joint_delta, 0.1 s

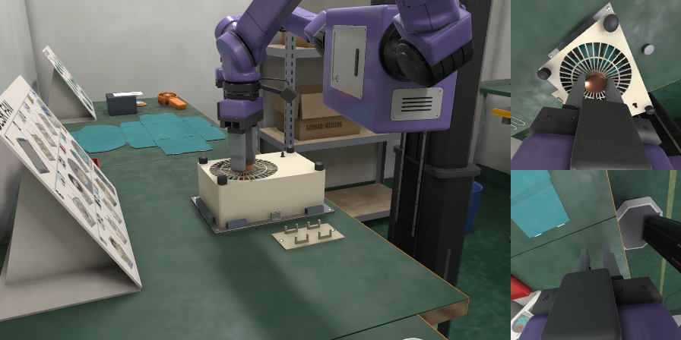R joints 137 70 45 137 71 95 -60, 356 -240 918, 0 0 -100, -100 -2 0, 26. L joints 148 28 31 127 -39 -58 42, 391 154 904, 0 0 -100, -54 -84 0, 38. Torso joints 694. Base. Camera 508 963 1163, -16 -93 -32, -98 17 -1

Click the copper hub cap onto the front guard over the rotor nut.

R498498500497501499499500 L481493496497477520504462 B500500500
